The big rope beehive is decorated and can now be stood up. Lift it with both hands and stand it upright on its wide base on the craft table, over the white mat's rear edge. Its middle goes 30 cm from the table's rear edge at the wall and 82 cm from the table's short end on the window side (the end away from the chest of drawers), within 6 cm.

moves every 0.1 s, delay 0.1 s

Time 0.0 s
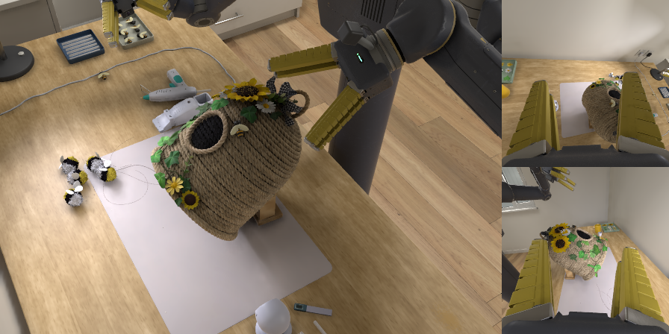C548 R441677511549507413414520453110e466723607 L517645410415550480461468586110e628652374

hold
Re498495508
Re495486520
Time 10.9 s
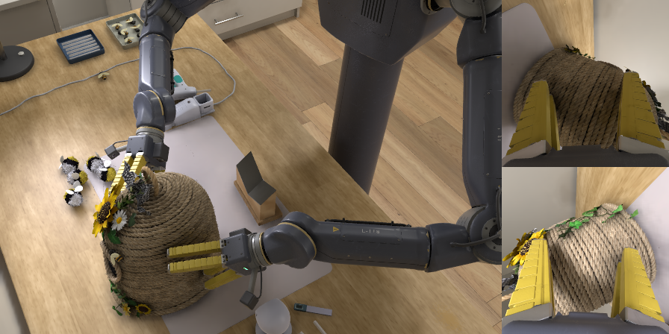C548 R441740434491538408540586532110e444709574 L470739394411546500456414475110e609705392

R496501507 L504502493
R491498516 L511499484
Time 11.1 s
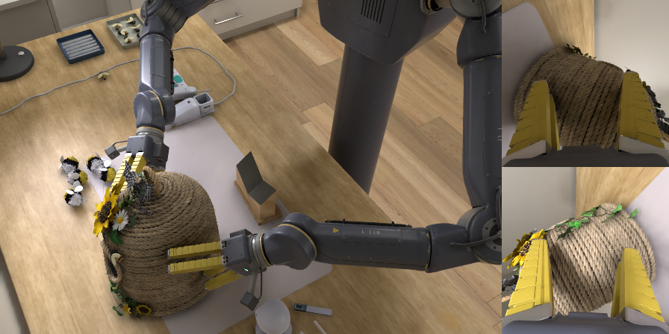C548 R441740435491538408540586532110e444709575 L471740393411546500456414475110e609704392

R490493528 L521493480
R494488537 L531487481
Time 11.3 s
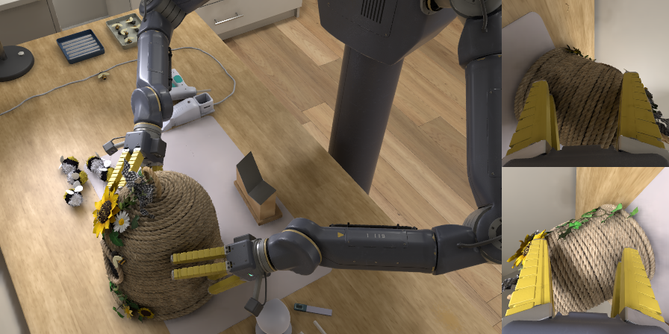C548 R439740439491538408541586532110e443707578 L474739390411546500456414474110e611702390

R507479540 L539478492
R520473538 L543473504
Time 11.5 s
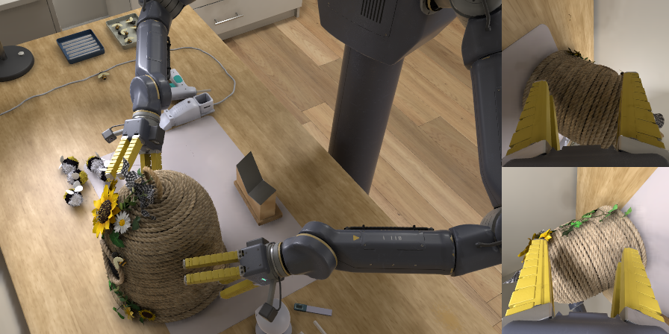C548 R438737447491538408541586532110e442704585 L481736386411546500456414474110e617698387

R529469535 L544470515
R532470532 L542470519
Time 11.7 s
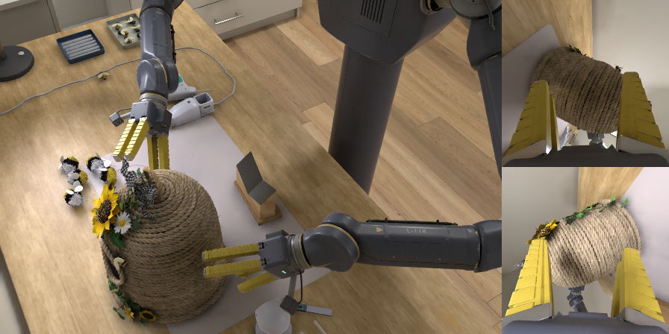C548 R443730455491538408541586532110e442702594 L490730388411546500456414474110e626694386

R531473528 L537473519
R528477522 L531477517
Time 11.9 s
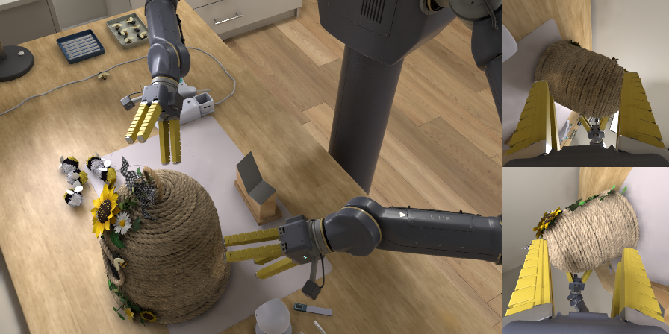C548 R450724462491538408541586532110e443701600 L499723392411546499456414474110e636691386

R520484515 L522484512
R512490509 L513491508
